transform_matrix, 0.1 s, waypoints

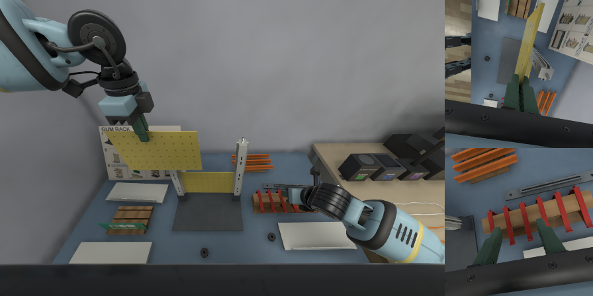R 419 -272 177, 56 2 -83, -2 -100 -4, 56. L 425 203 464, 1 1 -100, 100 0 1, 4. Base. Head 0 43. Camera 120 0 709, 73 0 -69, 0 -100 0
right matrix: 0.827 -0.023 0.561 0.419 -0.042 -0.999 0.021 -0.272 0.560 -0.041 -0.827 0.177; gripper: 0.056
left matrix: -0.001 1.000 0.011 0.425 1.000 0.001 0.009 0.203 0.009 0.011 -1.000 0.464; gripper: 0.004
base: 0.000 0.000 0.000
head: -0.001 0.758

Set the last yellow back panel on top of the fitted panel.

right matrix: 0.828 -0.022 0.561 0.419 -0.042 -0.999 0.022 -0.271 0.560 -0.042 -0.828 0.176
left matrix: 0.002 0.999 0.053 0.444 1.000 -0.002 0.005 0.126 0.005 0.053 -0.999 0.530; gripper: 0.000
base: 0.000 0.001 0.000
head: -0.006 0.762
